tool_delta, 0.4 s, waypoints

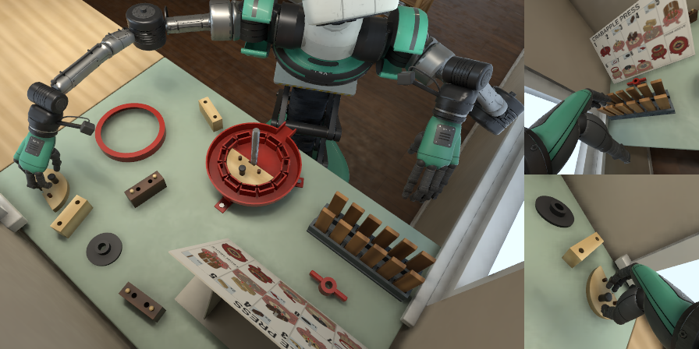R -496 842 459, -17 98 6, -32 0 -95, 32, tips 15 24 124, 23 70 126, 7 71 125, -10 40 66, -21 39 59. L 360 655 391, -1 100 0, 26 1 97, 96, tips 15 12 123, 21 -106 124, 4 -106 125, -13 -107 122, -28 -104 102. Base. Camera 895, 5 87 49, 100 -6 0

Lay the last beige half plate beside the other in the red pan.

R503501514500501500487t500506500i500492500m500493500r500500500l500500499 L500500500500499501500 B500500500
